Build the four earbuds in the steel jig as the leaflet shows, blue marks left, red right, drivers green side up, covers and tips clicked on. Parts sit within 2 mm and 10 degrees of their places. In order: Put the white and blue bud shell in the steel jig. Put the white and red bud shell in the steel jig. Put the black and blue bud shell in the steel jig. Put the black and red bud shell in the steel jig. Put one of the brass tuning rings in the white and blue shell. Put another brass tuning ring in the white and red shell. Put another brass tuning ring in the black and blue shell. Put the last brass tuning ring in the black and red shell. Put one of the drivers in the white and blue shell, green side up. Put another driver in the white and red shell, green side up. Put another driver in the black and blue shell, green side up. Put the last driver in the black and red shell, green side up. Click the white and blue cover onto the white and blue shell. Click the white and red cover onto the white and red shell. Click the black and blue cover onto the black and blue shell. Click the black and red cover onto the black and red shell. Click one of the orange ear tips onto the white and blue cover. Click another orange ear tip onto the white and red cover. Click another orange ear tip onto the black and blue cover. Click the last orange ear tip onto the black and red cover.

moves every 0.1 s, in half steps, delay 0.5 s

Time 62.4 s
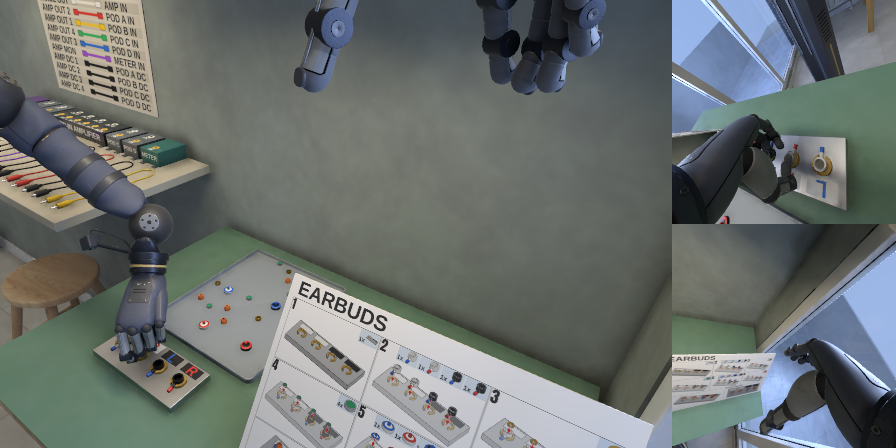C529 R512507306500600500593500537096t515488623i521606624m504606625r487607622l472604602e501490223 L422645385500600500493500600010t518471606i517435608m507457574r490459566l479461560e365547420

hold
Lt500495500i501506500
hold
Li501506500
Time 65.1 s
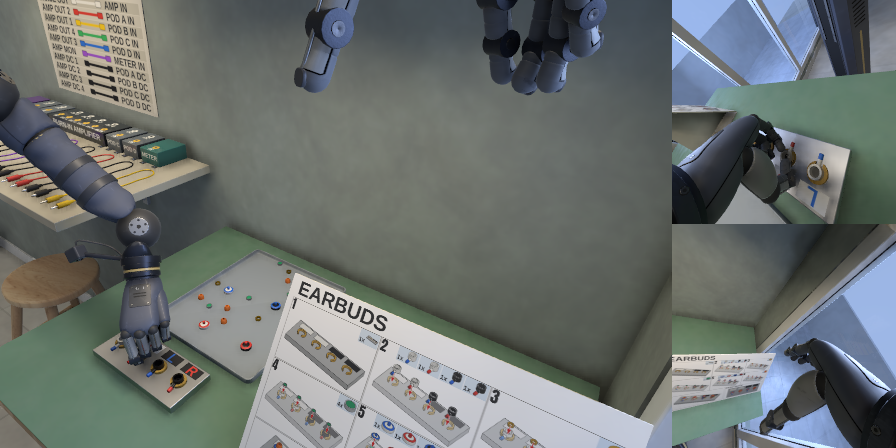C529 R512507306500600500593500537096t515488623i521606624m504606625r487607622l472604602e501490223 L422647385500600500471500596005t517468606i518440608m507456568r490458561l479460556e363545420

Li499497500m500500501r500500501l500500501
Lt500499500m500500503r500500502l500500502
Li500499499m500500504r500502503
Li500500499m499500504r500501503l500500502
hold
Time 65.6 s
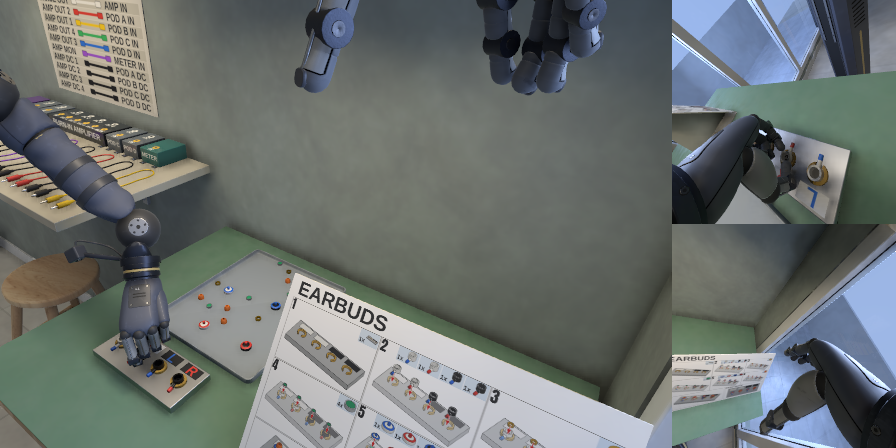C529 R512507306500600500593500537096t515488623i521606624m504606625r487607622l472604602e501490223 L422647385500600500471500596011t517472607i518436609m507456568r490458561l479460556e363545420

Lr500500502
Lm500500501l500501501
hold
hold
L500486500
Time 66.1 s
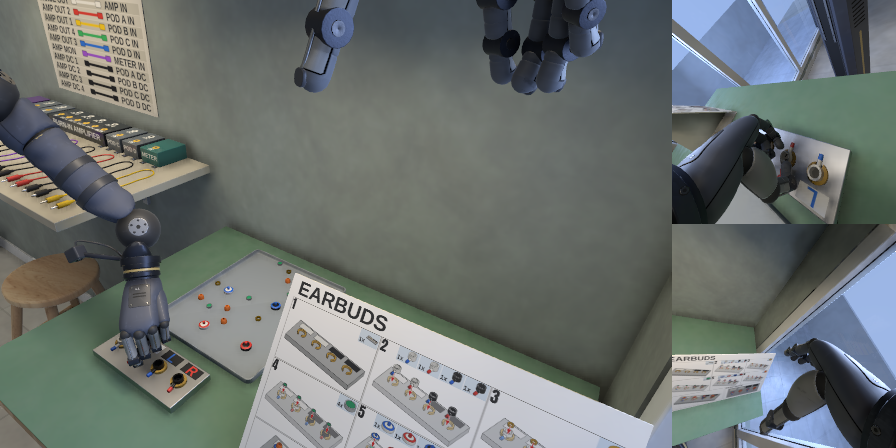C529 R512507306500600500593500537096t515488623i521606624m504606625r487607622l472604602e501490223 L422647385500600500471500596010t517471607i517435608m506457573r491460565l478460558e363545420

L504472498
L519466489500494500500
L539468474500488500500
L560478462500480500500
L574490454500476500500e529536500
L570498456500476500500
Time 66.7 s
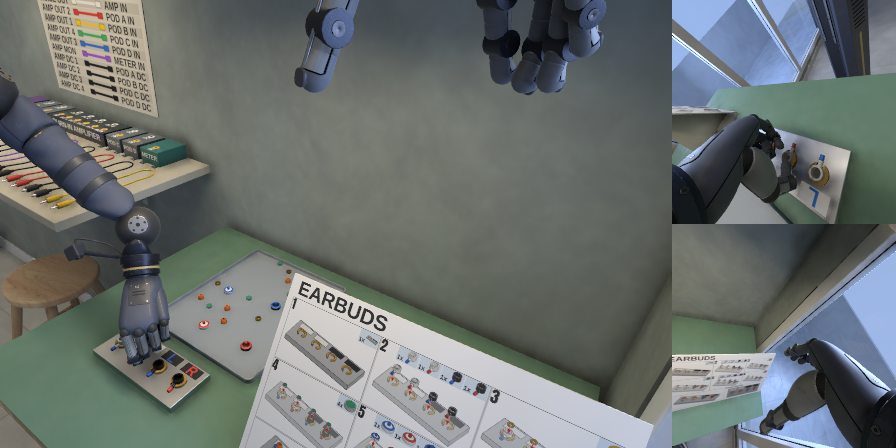C529 R512507306500600500593500537096t515488623i521606624m504606625r487607622l472604602e501490223 L422644385500600500471500596010t517471607i517435608m506457574r491460566l478461559e362543420

L558502463500482500500
L537508475499488498500
L520514487499494498500
L506512495
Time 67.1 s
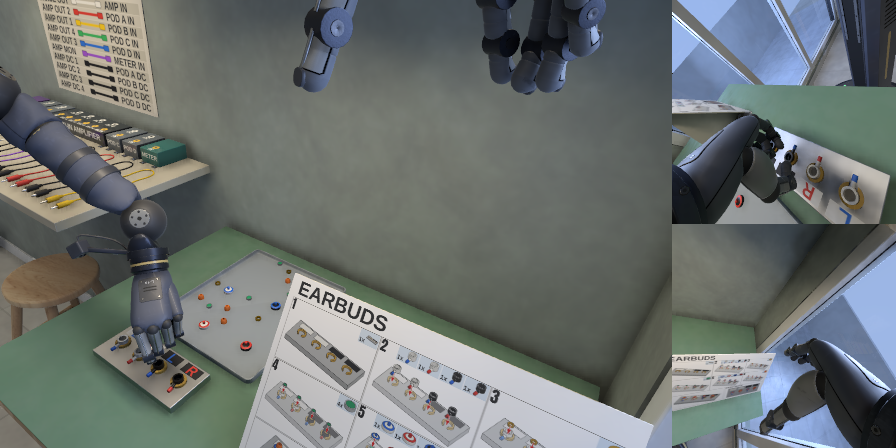C529 R512507306500600500593500537096t515488623i521606624m504606625r487607622l472604602e501490223 L434639377500600500459500591010t517471607i517435608m506457574r491460566l478461559e365547420

L502506499500498500500
hold
hold
hold
